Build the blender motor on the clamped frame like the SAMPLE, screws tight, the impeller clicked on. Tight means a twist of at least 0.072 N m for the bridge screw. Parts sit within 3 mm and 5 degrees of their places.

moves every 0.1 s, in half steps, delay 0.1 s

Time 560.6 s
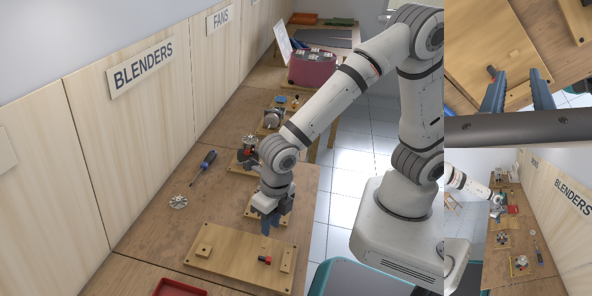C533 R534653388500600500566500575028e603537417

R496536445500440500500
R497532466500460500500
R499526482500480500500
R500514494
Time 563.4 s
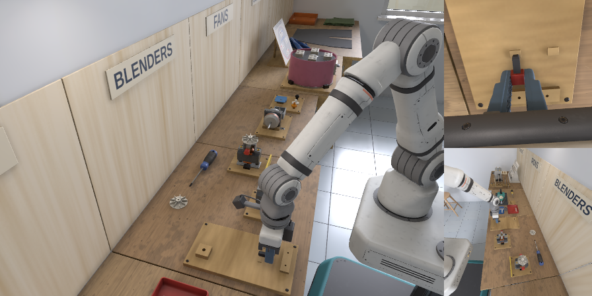C533 R534662379500600500530501595015e595543409

R512412571501452498500
R516428597500434498500
R519444615500424500500
R520454621500420500500
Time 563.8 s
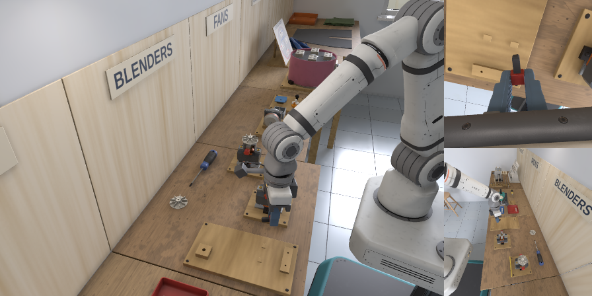C533 R536645395500600499491501600015e607535420

R521460623502418500500
R519462623502416500500
R521464623502416500500
R520466621502420500500
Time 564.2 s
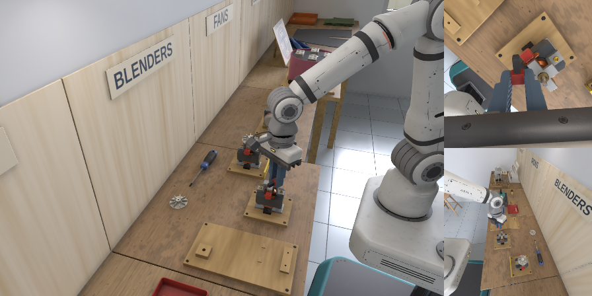C533 R541636421500600499435501576015e619530430

R517474607502428500500
R512486588502440500500
R508508558502462500500
R505532530500480500500
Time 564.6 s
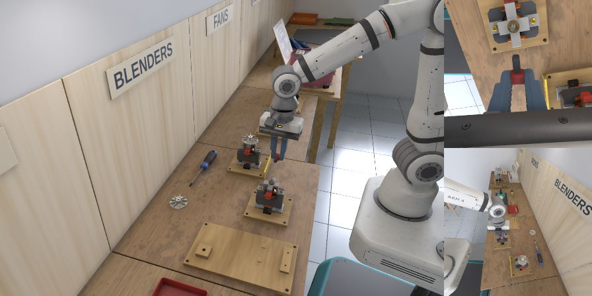C533 R544631442500600500407500537015e625529435

R501564510500492500500
R500586502
R500578500
R500552500
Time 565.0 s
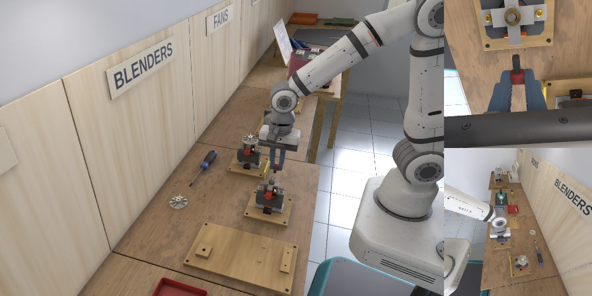C533 R545646445501600500405501532015e619530436

R502524500
R500508500
hold
hold
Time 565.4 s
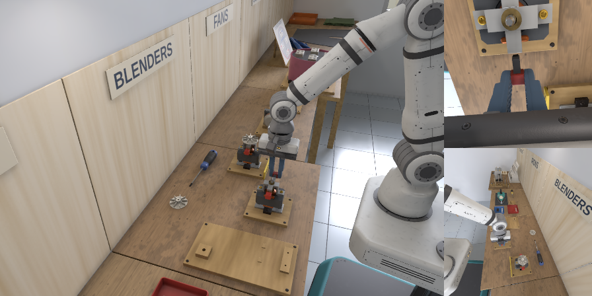C533 R544651445500600500405500532015e614532437

R500498498
R497498497
R497500495
R496500491
R495500487
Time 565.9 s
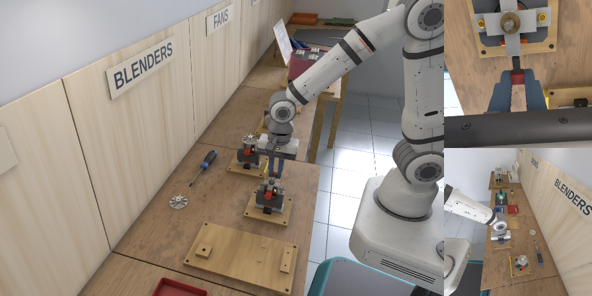C533 R544651444500600500405500532015e614532436

R494500483
R495500481
R493500479
R494500483
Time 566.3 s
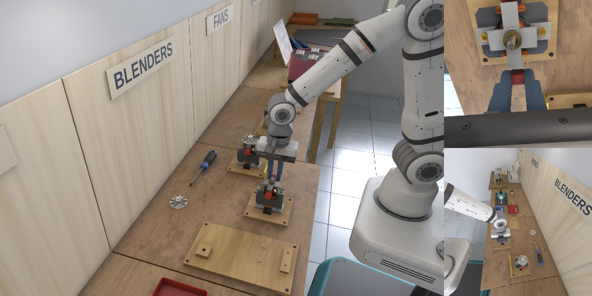C533 R543651440500600500405500532015e613532436

R495500487
R498500492
R499500496
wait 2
R499500496500500500513
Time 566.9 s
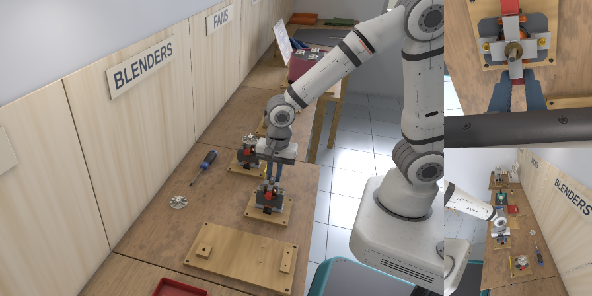C533 R542651438500600500405500532015e613532435

hold
hold
hold
hold
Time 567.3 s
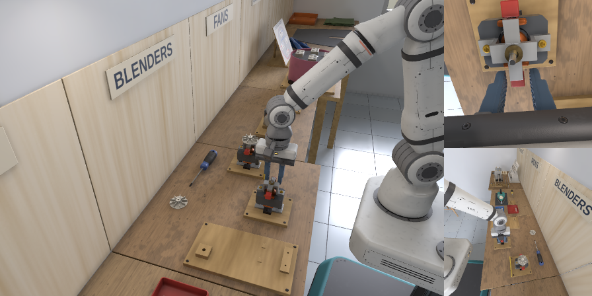C533 R542651438500600500405500532028e612532435

hold
R500482500
R500462500
R500442500
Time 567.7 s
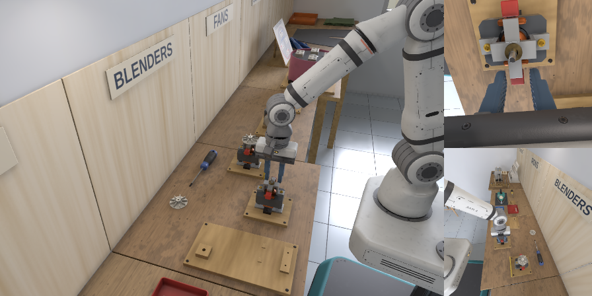C533 R542648438500600500405500532028e613532435

R494434501500500500495
R471456501
R442486498
R408516496
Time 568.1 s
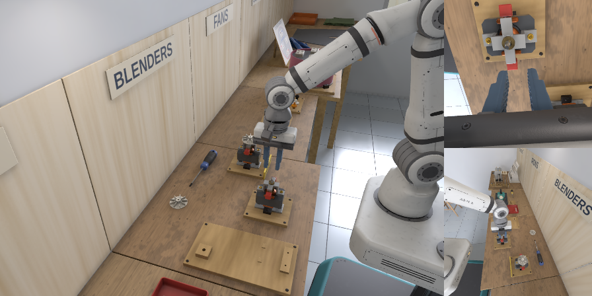C533 R538638438500600500405500532023e618531434

R388532497
R380540498
R377542496
R377544496
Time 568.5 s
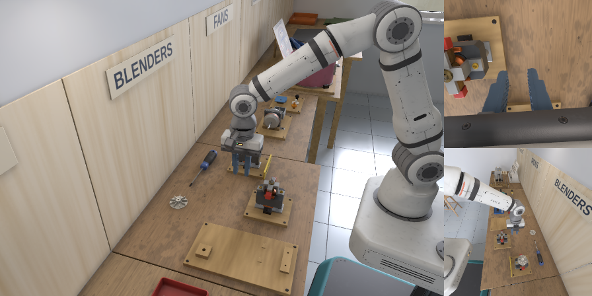C533 R514644437501600500405501532023e598538435

R378544498
R378544498
R380544498
R384548497
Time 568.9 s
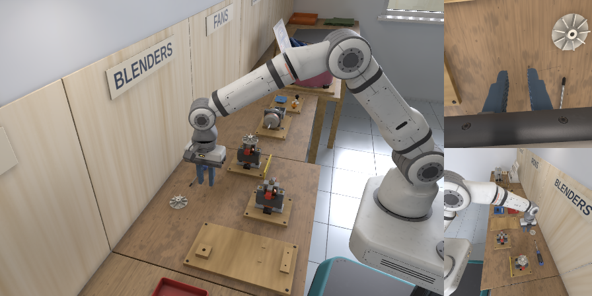C533 R488653436501600500405501532023e575554435

R396550497
R430546499
R465536499
R487518499
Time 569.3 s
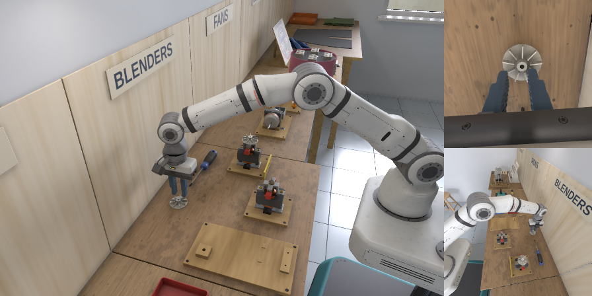C533 R470663436501600500405501532023e558574435

hold
hold
hold
hold
R500508500
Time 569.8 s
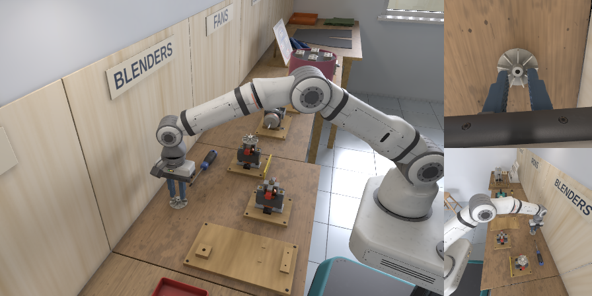C533 R469664436500600500405500532023e557576435

R500516498
R501518498
R502512500
R500506500
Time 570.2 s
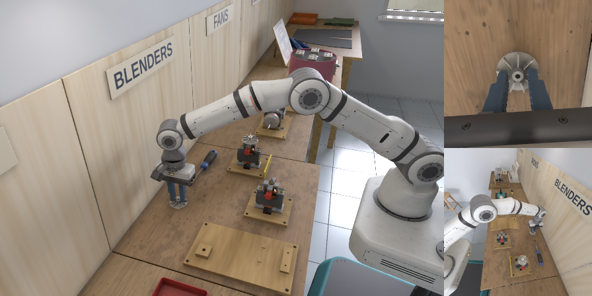C533 R469667436500600500405500532023e556577435

hold
R500500500
R500500500500500500477
hold
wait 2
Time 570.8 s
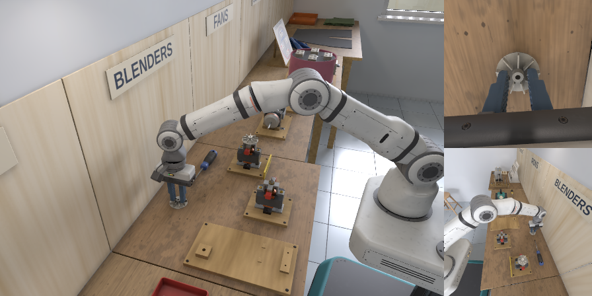C533 R469668436500600500405500532023e556577435

hold
hold
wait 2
R506484500
R516468498
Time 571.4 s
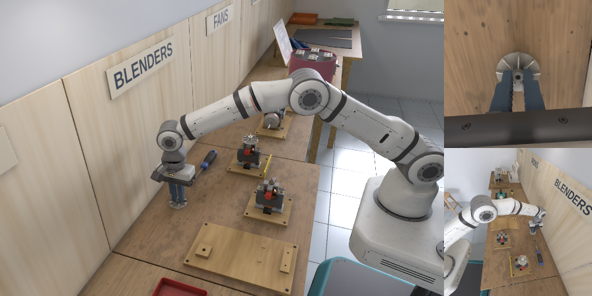C533 R469668436500600500405500532012e556577435

R546450495
R576442491
R598436489
R607438489
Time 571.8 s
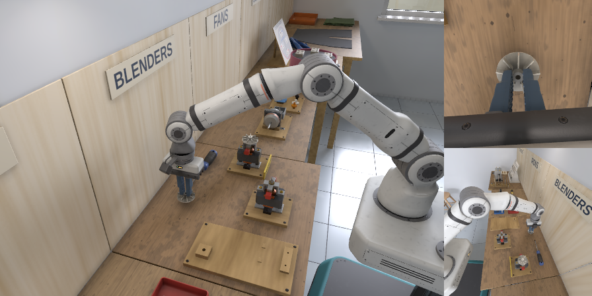C533 R478659435500600500405500532012e564565434

R611442488
R611442490
R611442490
R611442488
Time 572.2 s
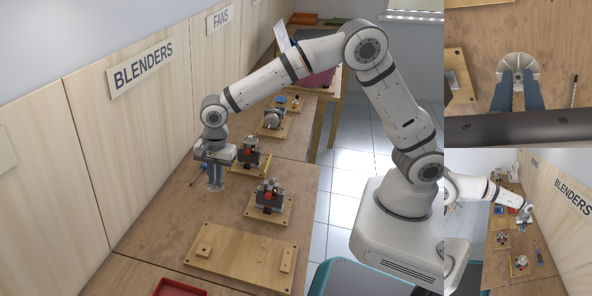C533 R501646432499600500405499532012e584546433

R611442488
R611444488
R605458490
R593476491
